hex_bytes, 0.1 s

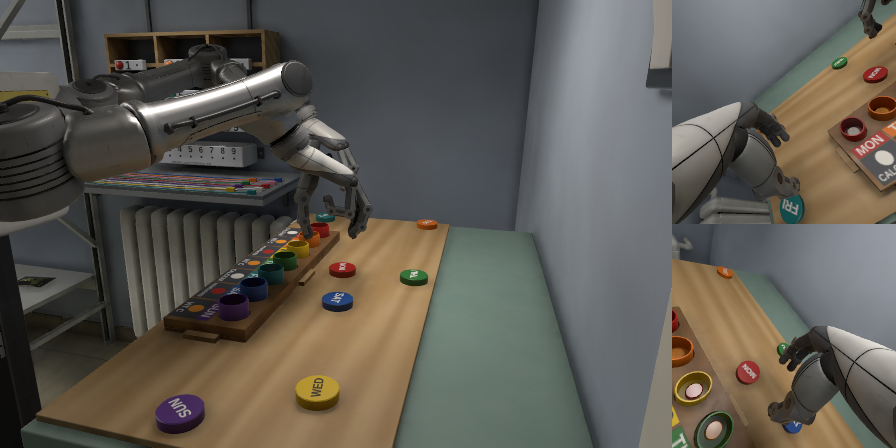R -10 241 794, 0 100 -1, 98 0 18, 59, tips 13 14 134, 26 90 135, 7 88 135, -10 43 71. L -17 230 1123, 0 100 0, -94 0 33, 56, tips 13 -15 134, 26 -88 135, 7 -88 135, -10 -43 71. Base. Camera 1208, 0 28 96, 100 0 0

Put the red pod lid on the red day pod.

8838668A37F88057A47018037C38018008008008008208028008008007368628BE8018027CC728808822801800800800800800800800800800800800800
